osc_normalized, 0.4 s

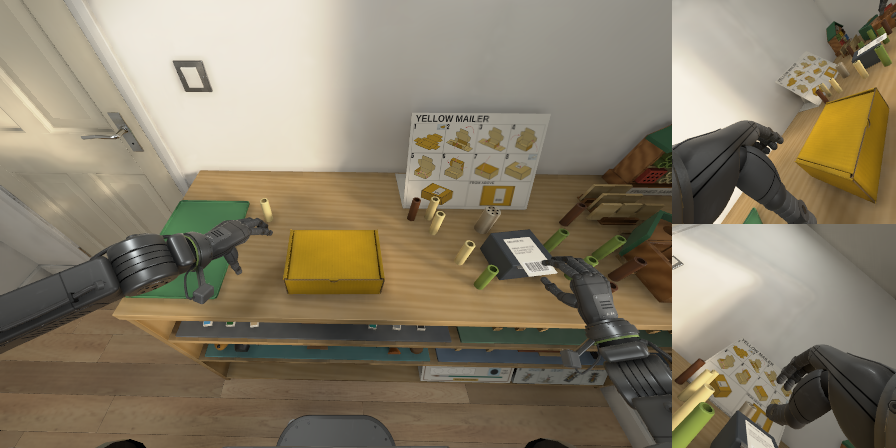R 401 -443 160, 84 8 -54, 53 4 84, 26, tips 12 20 105, 18 59 106, 4 58 106, -11 59 102, -23 61 92. L 441 173 184, 28 -19 -94, -77 54 -34, 81, tips 12 11 103, 18 -89 104, 3 -90 105, -10 -90 102, -24 -88 86. Base. Head 0 49. Camera 129 0 624, 66 0 -75, 0 -100 0

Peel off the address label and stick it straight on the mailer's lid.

[-0.003, -0.318, -0.370, 0.002, -0.034, 0.033, 0.34, 0.000, 0.000, 0.000, 0.000, 0.000, 0.000, 0.000, 0.000, 0.000, 0.000, 0.000, 0.000, 0.000, 0.000, 0.000, 0.000, -0.002, 0.000, 0.000, 0.000, 0.000, -1.00, 0.000, 0.000, 0.000, 0.000, 0.000, 0.000, 0.000, 0.000, 0.000, 0.000, 0.000, 0.000, 0.000, 0.000, 0.000, 0.000, 0.000, 0.000, 0.000, 0.000]
